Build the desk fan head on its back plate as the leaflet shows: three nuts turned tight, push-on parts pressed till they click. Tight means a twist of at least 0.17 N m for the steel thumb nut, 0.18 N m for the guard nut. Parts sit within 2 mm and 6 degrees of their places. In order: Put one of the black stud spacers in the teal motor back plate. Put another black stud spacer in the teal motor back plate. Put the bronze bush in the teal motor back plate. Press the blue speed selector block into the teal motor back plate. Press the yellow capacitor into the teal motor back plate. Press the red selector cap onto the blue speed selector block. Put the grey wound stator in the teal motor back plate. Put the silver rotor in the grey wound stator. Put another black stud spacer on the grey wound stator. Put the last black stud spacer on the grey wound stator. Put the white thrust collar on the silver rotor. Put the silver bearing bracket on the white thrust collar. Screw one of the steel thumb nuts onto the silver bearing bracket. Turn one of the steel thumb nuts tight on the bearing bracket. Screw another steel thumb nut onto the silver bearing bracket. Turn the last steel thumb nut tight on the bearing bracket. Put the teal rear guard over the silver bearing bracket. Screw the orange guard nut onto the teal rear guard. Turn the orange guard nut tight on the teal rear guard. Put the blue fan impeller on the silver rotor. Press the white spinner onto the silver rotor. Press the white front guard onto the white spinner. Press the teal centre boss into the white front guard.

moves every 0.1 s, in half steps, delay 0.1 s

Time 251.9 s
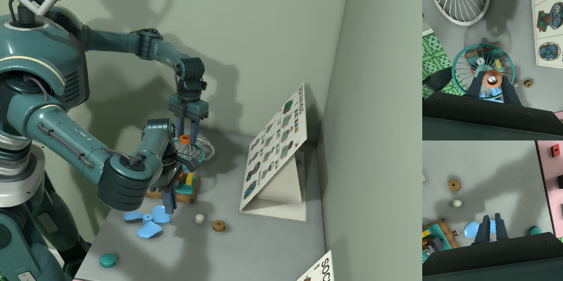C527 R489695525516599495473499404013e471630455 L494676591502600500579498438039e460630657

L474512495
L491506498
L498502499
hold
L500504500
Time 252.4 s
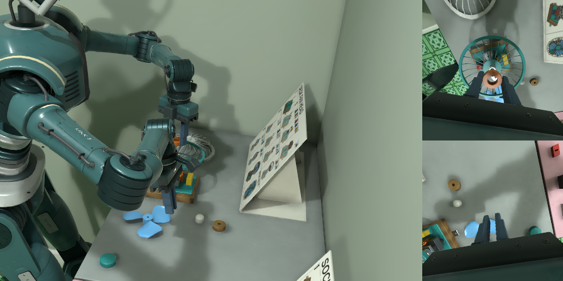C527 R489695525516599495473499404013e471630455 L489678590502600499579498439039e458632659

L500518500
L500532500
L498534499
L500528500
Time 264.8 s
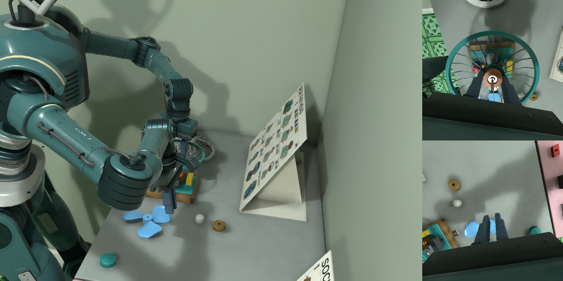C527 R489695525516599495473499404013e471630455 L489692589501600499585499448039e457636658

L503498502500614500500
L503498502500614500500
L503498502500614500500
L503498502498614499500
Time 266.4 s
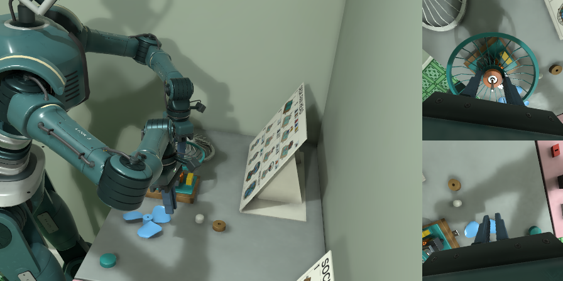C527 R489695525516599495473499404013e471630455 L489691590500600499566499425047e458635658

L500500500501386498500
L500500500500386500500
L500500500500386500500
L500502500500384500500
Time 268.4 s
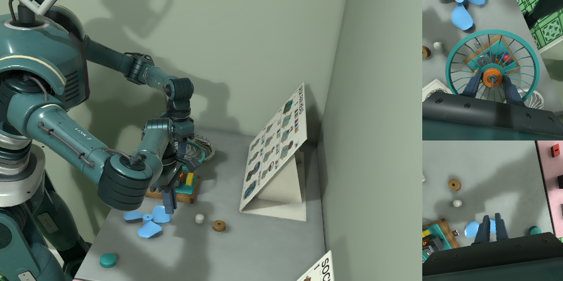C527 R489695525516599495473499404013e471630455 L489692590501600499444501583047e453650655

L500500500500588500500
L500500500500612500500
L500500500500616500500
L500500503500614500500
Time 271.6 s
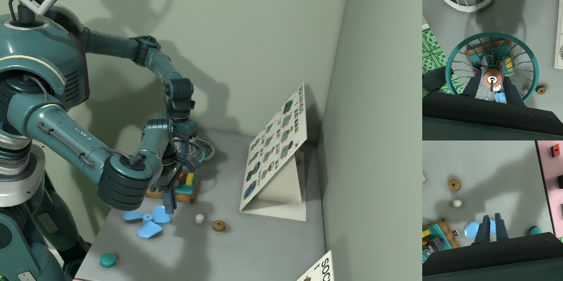C527 R489695525516599495473499404013e471630455 L489692590501600499586499450048e457636658

L500500500500386500500
L498500499500386500500
L500500500502386501500
L500500500502386501500
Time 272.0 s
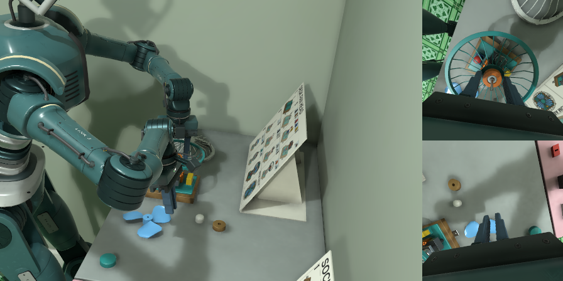C527 R489695525516599495473499404013e471630455 L489692590500600499592500539048e456640657

L500500500501384498500
L500500500501386498500
L500500500500386500500
L500502500500386500500
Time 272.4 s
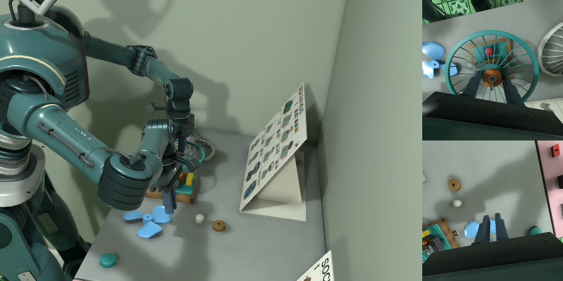C527 R489695525516599495473499404013e471630455 L489692590501600499543500590048e455644657

L498502499500384500500
L498500499502386501500
L500500500502394501500
L502500501500432500500
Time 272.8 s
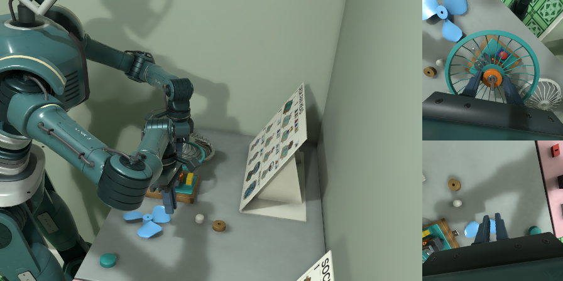C527 R489695525516599495473499404013e471630455 L489692590501600499462501592048e453648655

L500500500500474500500
hold
hold
L500502500
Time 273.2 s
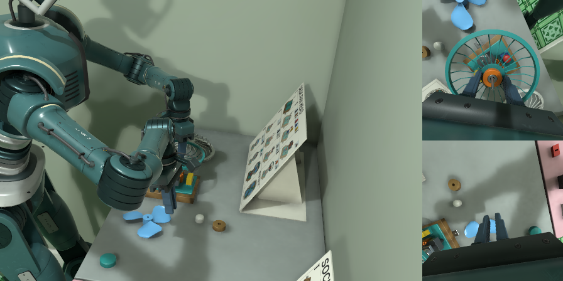C527 R489695525516599495473499404013e471630455 L489692590501600499444501583048e453650655

L500502500500508500488
L500502500500546500500
L500500500500588500500
L500500500500610500500
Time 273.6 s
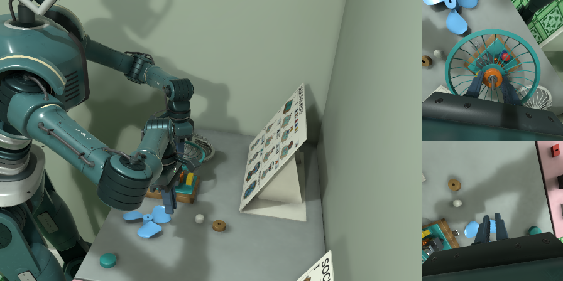C527 R489695525516599495473499404013e471630455 L489692590501600499473501596039e453648655

L499500502500614500500
L499500502500616500500
L500500503500614500500
L500500503500614500500
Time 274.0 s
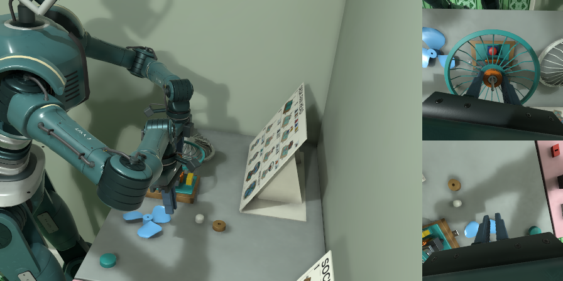C527 R489695525516599495473499404013e471630455 L489692589501600500544500590039e455645656

L500498503499614502500
L500498503499614502500
L502498501500614500500
L502498501498616499500
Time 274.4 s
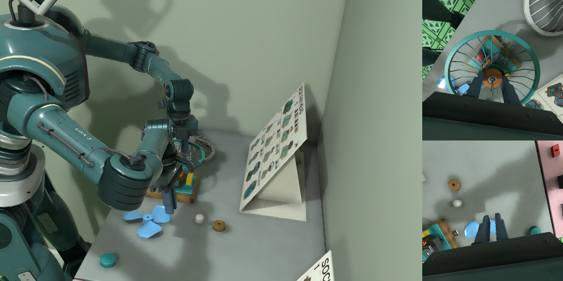C527 R489695525516599495473499404013e471630455 L489692589500600499596500528039e456640657

L502498501498614499500
L502498501500614500500
L503498502501614498500
L503498502500616500500
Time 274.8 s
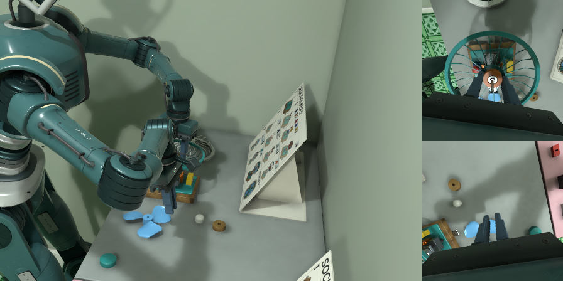C527 R489695525516599495473499404013e471630455 L489692589500600499586499449039e457636658

L503498502500614500500
L503498502500614500500
L503498502498614499500
L503498502498614499500
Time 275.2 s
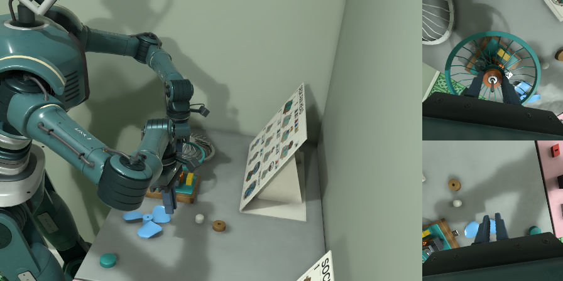C527 R489695525516599495473499404013e471630455 L489692589500600499519499402038e458633658

L503498502501614498500
L503496502501614498500
L503496502498598499509
L503496502500520500500
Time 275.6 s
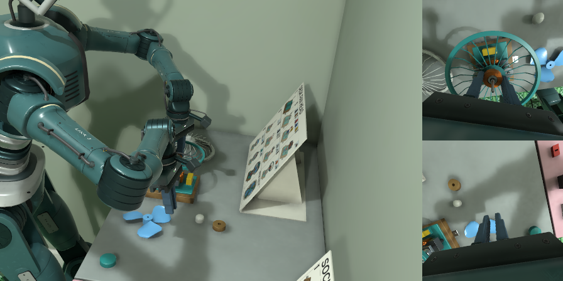C527 R489695525516599495473499404013e471630455 L489692589500600499435500424040e459629658

L502498501501438498500
L498502499501396498500
R500500500 L498500499500386500500
L500498500500384500500
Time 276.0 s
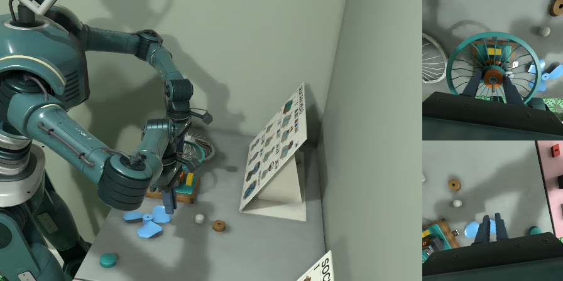C527 R489695525516599495473499404013e471630455 L489692590501600500490500401048e459631658

L500500500500386500500
L500500500500386500500
L500500500500386500500
L500502500500386500500
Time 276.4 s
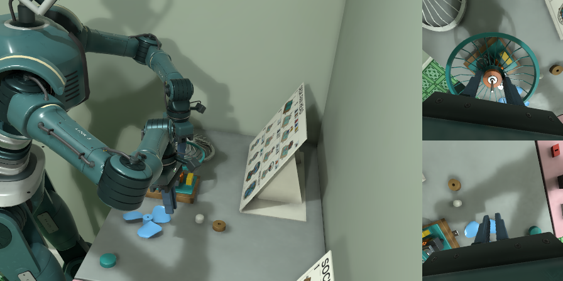C527 R489695525516599495473499404013e471630455 L489692590501600499566499425048e458635658

L500502500500386500500
L498500499500384500500
L500498500501384498500
L500500500503386500500
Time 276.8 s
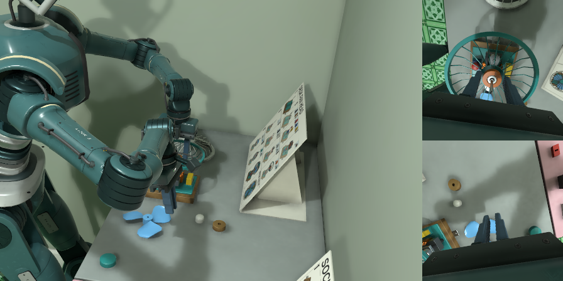C527 R489695525516599495473499404013e471630455 L489692590501600499600499499048e456638658

L500500500500386500500
L500502500500386500500
L500500500500386500500
L498500499500386500500
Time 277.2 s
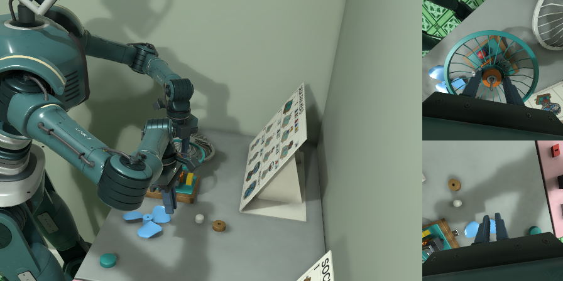C527 R489695525516599495473499404013e471630455 L489692590501600499576500565048e456641657

L498500499500384500500
L500500500502386501500
L500500500502386501500
L500500500503386500500
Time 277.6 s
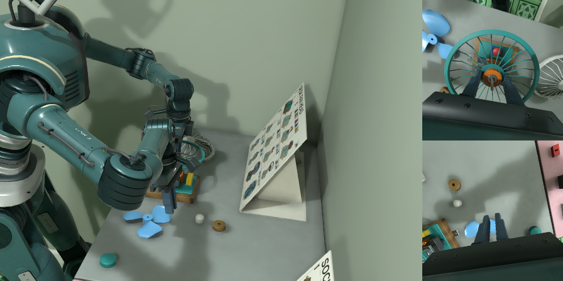C527 R489695525516599495473499404013e471630455 L489692590500600499502501600048e454646656

L498502499501394498500
L500500500500430500500
hold
L500500500500496500500
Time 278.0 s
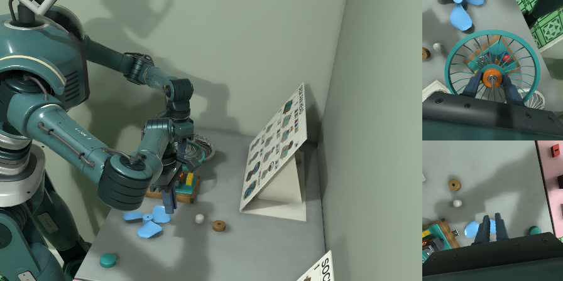C527 R489695525516599495473499404013e471630455 L489692590501600499444501583048e453650655

hold
hold
L500500500500546500488
L502500501500592500500
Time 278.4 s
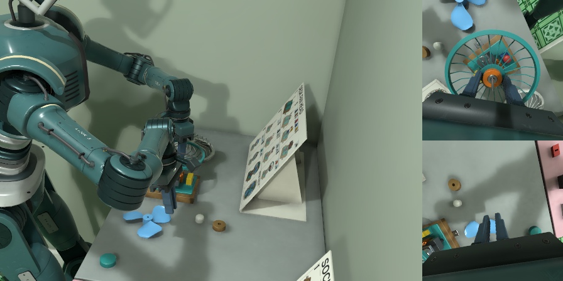C527 R489695525516599495473499404013e471630455 L489692590501600499454501589047e453650655

L502500501500614500500
L502500501500616500500
L502500501500614500500
L500500500500500500500
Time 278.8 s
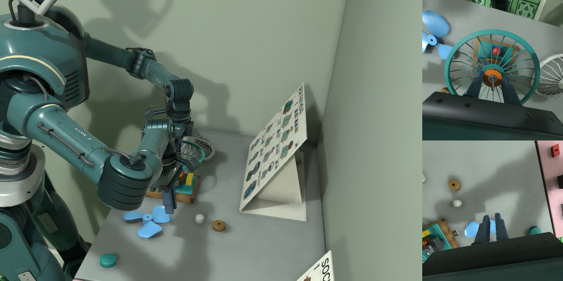C527 R489695525516599495473499404013e471630455 L489692589501600499524500597040e454646656

hold
hold
hold
hold
L500500500500500500490
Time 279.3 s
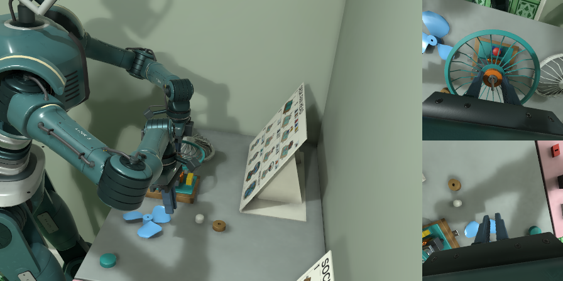C527 R489695525516599495473499404013e471630455 L489692589501600499514501599039e454646656

hold
hold
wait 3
L500500500500508500500
L500500500500514500500
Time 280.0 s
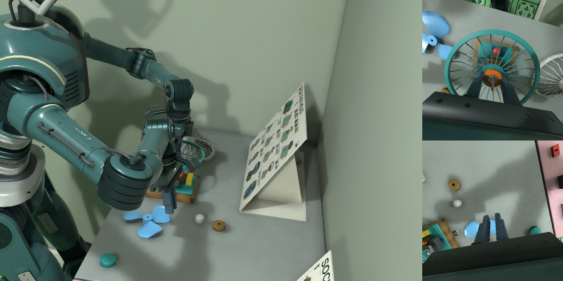C527 R489695525516599495473499404013e471630455 L489692589501600499514501599038e454646656

L500500500500520500500
L500500500500520500500
L500500500500498500500
hold
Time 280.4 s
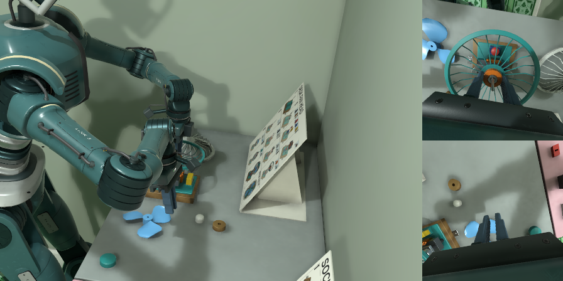C527 R489695525516599495473499404013e471630455 L489692589501600499525501597038e455645656

hold
hold
hold
R494504508500486503524 L500500500500498500514
R487508517500472503500 L500500500500498500509
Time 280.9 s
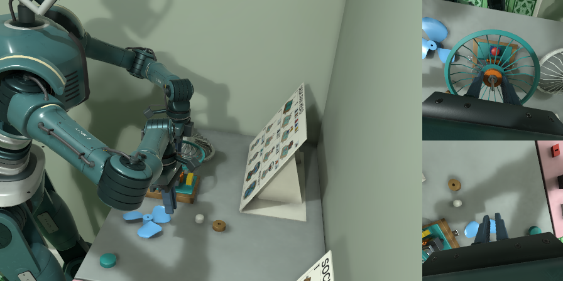C527 R489695525516599495473499404013e471630455 L489692589501600499522501598038e455645656

R481512525501458506500
R477514530500450507500
R474516533500444507500
R474516533498444509500 L500498500
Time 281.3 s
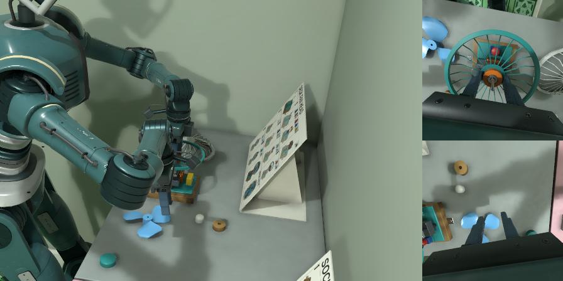C527 R486697530513599499501499400037e473631457 L489692589501600499521501598047e455645656

R476516532498444509500 L500484500
R477516533498444509500 L502466501
R474516533497444508500 L507446508
R476514532497444508500 L515436519500500503500e511456511
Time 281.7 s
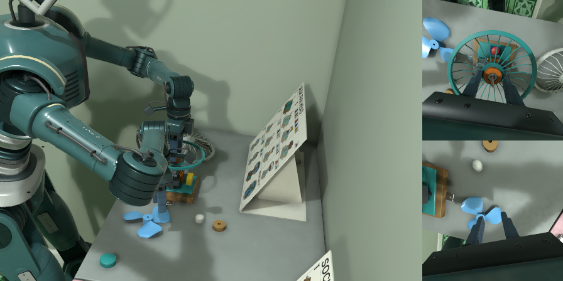C527 R480700537506600502541500409037e476632462 L489689590501600499521501598047e455644656

R477516530495444506500 L536450542501500506500e507448520
R478520529495448506500 L553478566502500507500e499458524
R483524522495460504500 L560506576502500507500
R489524514496474502500 L562520577501500508500
